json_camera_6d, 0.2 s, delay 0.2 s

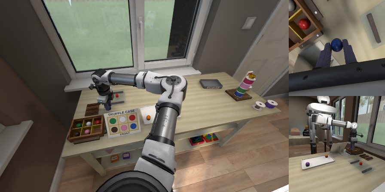R -227 68 703, -4 73 68, 13 -67 73, 27. Base. Camera 1375, 0 -74 -68
{"arm": {"position": [-0.227, 0.068, 0.703], "rotation": [-0.991, -0.114, 0.069, 0.128, -0.674, 0.727], "gripper": 0.027}, "base": [0.000, 0.000, 0.000]}

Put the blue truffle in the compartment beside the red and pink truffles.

{"arm": {"position": [-0.284, 0.137, 0.639], "rotation": [-0.991, 0.081, -0.106, -0.133, -0.670, 0.730], "gripper": 0.025}, "base": [0.000, 0.000, 0.000]}
